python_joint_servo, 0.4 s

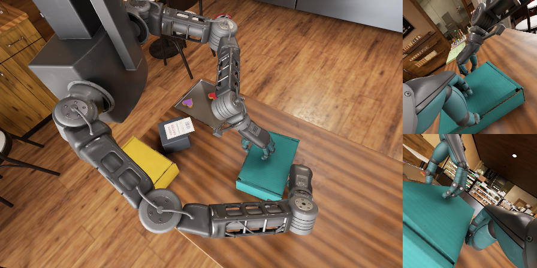R joints 65 37 -77 53 136 -62 -89, 641 -189 54, 6 35 -93, 14 92 36, 0, tips 14 41 123, 21 51 125, 4 50 125, -12 51 122. L joints 73 8 -88 93 37 -77 73, 510 -129 99, 1 -1 -100, -96 28 -1, 46, tips 15 -17 124, 21 -77 125, 4 -79 125, -12 -74 121. Torso joints 324. Base. Camera 497 -547 839, -22 53 -82, 97 18 -14
right.servo_j([1.138, 0.647, -1.341, 0.932, 2.372, -1.088, -1.557])
right.gripper.move(0.000)
right.move_thumb(0.014, 0.041, 0.123)
right.move_index(0.021, 0.051, 0.125)
right.move_middle(0.004, 0.050, 0.125)
right.move_ring(-0.012, 0.051, 0.122)
left.servo_j([1.269, 0.142, -1.544, 1.630, 0.649, -1.347, 1.273])
left.gripper.move(0.046)
left.move_thumb(0.015, -0.017, 0.124)
left.move_index(0.021, -0.077, 0.125)
left.move_middle(0.004, -0.079, 0.125)
left.move_ring(-0.012, -0.074, 0.121)
torso.move(0.324)
base.move(0.000, 0.000, 0.000)

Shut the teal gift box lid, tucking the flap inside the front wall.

right.servo_j([1.137, 0.651, -1.342, 0.939, 2.372, -1.085, -1.556])
right.move_thumb(0.014, 0.044, 0.122)
right.move_index(0.022, 0.049, 0.125)
right.move_middle(0.005, 0.049, 0.124)
left.servo_j([1.246, 0.129, -1.543, 1.584, 0.686, -1.335, 1.243])
left.gripper.move(0.054)
left.move_thumb(0.015, -0.012, 0.124)
left.move_index(0.021, -0.082, 0.126)
left.move_middle(0.004, -0.081, 0.125)
left.move_ring(-0.012, -0.082, 0.121)
